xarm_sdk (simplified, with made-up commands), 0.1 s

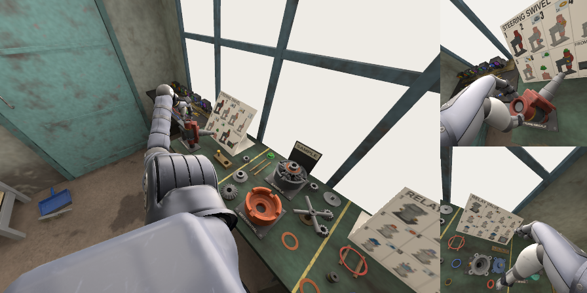R 500 -166 473, 0 0 -100, 100 0 0, 96, tips 15 -12 123, 21 106 124, 4 106 125, -13 107 122, -28 104 102. L 181 829 232, 2 1 -100, -69 -73 -2, 35, tips 15 -22 124, 24 -71 126, 7 -72 126, -10 -40 66, -21 -39 59. Base. Head 68 43. Camera 81 77 695, 28 68 -68, 93 -38 0
right.set_servo_cartesian([500.3, -166.3, 472.8, -180.0, 0.0, 90.0])
right.set_gripper_position(850)
right.move_thumb(14.9, -12.0, 123.1)
right.move_index(21.1, 105.6, 124.2)
right.move_middle(3.9, 106.3, 125.3)
right.move_ring(-12.6, 106.7, 121.6)
right.move_little(-28.1, 104.4, 102.2)
left.set_servo_cartesian([181.0, 829.0, 232.0, -178.9, -0.3, -43.5])
left.set_gripper_position(308)
left.move_thumb(15.4, -21.5, 124.4)
left.move_index(23.7, -71.0, 125.5)
left.move_middle(6.6, -71.7, 125.7)
left.move_ring(-9.6, -40.0, 66.2)
left.move_little(-21.0, -39.4, 59.2)
base.move(0.0, 0.0, 0.0)
head.move(67.9, 42.9)

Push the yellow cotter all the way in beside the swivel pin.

right.set_servo_cartesian([500.4, -166.5, 472.8, -180.0, 0.0, 90.0])
left.set_servo_cartesian([181.4, 830.0, 230.8, -178.9, -0.3, -43.5])
left.move_thumb(15.5, -21.5, 124.4)
left.move_index(23.2, -71.1, 125.4)
left.move_middle(6.4, -71.8, 125.8)
left.move_ring(-9.7, -39.9, 66.2)
left.move_little(-21.5, -39.4, 58.6)
base.move(0.2, 0.0, 0.0)
